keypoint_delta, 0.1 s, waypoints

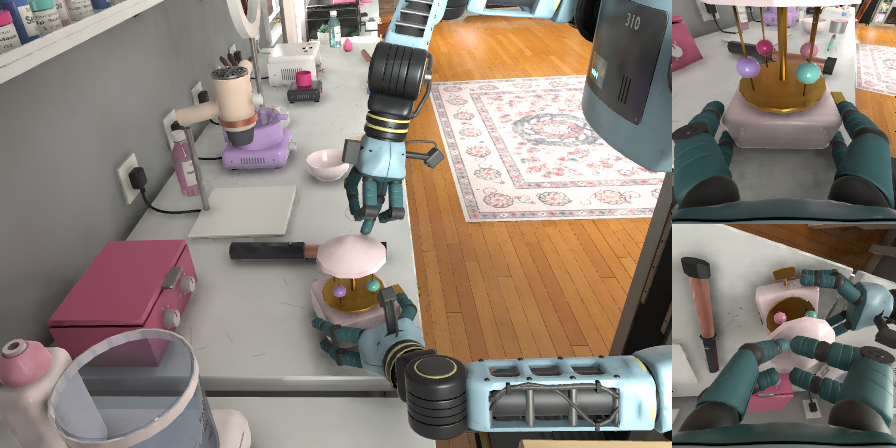R 16 408 623, -23 95 -19, 21 -14 -97, 0, tips 1 -2 133, 19 13 105, -19 13 106, -19 -13 106. L 7 531 551, -32 34 89, 94 1 33, 112, tips 19 63 131, 19 -69 129, -19 -64 130, -19 60 132. Camera 1341, -4 54 84, 100 7 0

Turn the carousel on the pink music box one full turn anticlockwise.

R475504507501501506502500497t499496502i500501501m500500500r500500500 L500500501490500496510502502t500482504i500527507m500529505r500476504
